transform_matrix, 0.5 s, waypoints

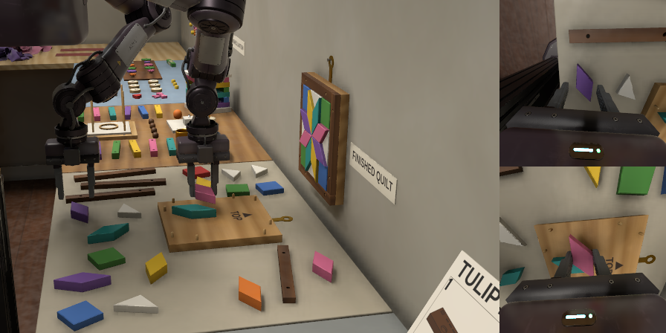R 364 55 62, 0 0 -100, 100 1 0, 37. L 89 114 55, 0 -1 -100, 100 -4 0, 54. Base. Camera 151 -1359 600, 21 92 -32, 98 -22 1
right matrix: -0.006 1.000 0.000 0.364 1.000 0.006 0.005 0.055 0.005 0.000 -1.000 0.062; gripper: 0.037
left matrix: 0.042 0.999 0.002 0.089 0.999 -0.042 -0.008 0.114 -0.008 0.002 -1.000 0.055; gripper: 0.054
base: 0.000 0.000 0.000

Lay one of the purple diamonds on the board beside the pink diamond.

right matrix: -0.006 1.000 0.000 0.364 1.000 0.006 0.004 0.053 0.004 0.000 -1.000 0.060; gripper: 0.031
left matrix: 0.042 0.999 0.002 0.090 0.999 -0.042 -0.006 0.113 -0.006 0.003 -1.000 0.051
